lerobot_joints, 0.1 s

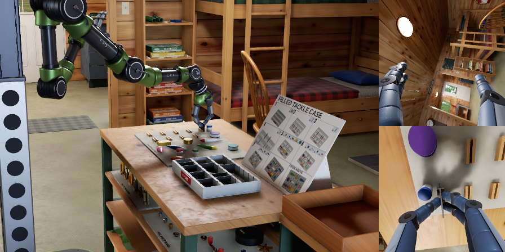R joints -22 42 44 -17 -52 -152, 712 14 44, -5 0 -100, -100 0 5, 0, tips 0 -9 145, 12 7 147, -12 8 147. L joints 48 -6 143 0 -70 0, 411 588 432, 64 71 29, 19 22 -96, 126, tips 0 75 145, 12 -74 147, -12 -74 147. Torso joints 685. Base. Camera -250 -2331 718, 35 90 -26, 93 -36 1
{"right_j1.pos": -22.3, "right_j2.pos": 41.7, "right_j3.pos": 44.5, "right_j4.pos": -16.8, "right_j5.pos": -52.3, "right_j6.pos": -151.6, "right_grip.pos": 0, "right_thumb_x.pos": 0.0, "right_thumb_y.pos": -9.1, "right_thumb_z.pos": 145.4, "right_index_x.pos": 11.5, "right_index_y.pos": 7.2, "right_index_z.pos": 146.8, "right_middle_x.pos": -11.5, "right_middle_y.pos": 7.6, "right_middle_z.pos": 146.6, "left_j1.pos": 48.3, "left_j2.pos": -6.4, "left_j3.pos": 143.5, "left_j4.pos": 0.4, "left_j5.pos": -70.0, "left_j6.pos": -0.3, "left_grip.pos": 100, "left_thumb_x.pos": 0.0, "left_thumb_y.pos": 75.2, "left_thumb_z.pos": 145.4, "left_index_x.pos": 11.5, "left_index_y.pos": -74.0, "left_index_z.pos": 146.6, "left_middle_x.pos": -11.5, "left_middle_y.pos": -74.0, "left_middle_z.pos": 146.6, "t1.pos": 685.2, "forward.pos": 0.0, "left.pos": 0.0, "turn_left.pos": 0.0}

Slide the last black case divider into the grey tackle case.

{"right_j1.pos": -22.3, "right_j2.pos": 40.9, "right_j3.pos": 49.1, "right_j4.pos": -16.0, "right_j5.pos": -55.9, "right_j6.pos": -152.9, "right_grip.pos": 0, "right_thumb_x.pos": 0.0, "right_thumb_y.pos": 12.0, "right_thumb_z.pos": 134.4, "right_index_x.pos": 11.5, "right_index_y.pos": -9.3, "right_index_z.pos": 138.8, "right_middle_x.pos": -11.5, "right_middle_y.pos": -6.4, "right_middle_z.pos": 139.6, "left_j1.pos": 48.4, "left_j2.pos": -6.4, "left_j3.pos": 143.5, "left_j4.pos": 0.4, "left_j5.pos": -70.0, "left_j6.pos": -0.3, "left_grip.pos": 100, "left_thumb_x.pos": 0.0, "left_thumb_y.pos": 75.2, "left_thumb_z.pos": 145.4, "left_index_x.pos": 11.5, "left_index_y.pos": -74.1, "left_index_z.pos": 146.5, "left_middle_x.pos": -11.5, "left_middle_y.pos": -74.1, "left_middle_z.pos": 146.5, "t1.pos": 685.3, "forward.pos": 0.1, "left.pos": 0.1, "turn_left.pos": 0.0}
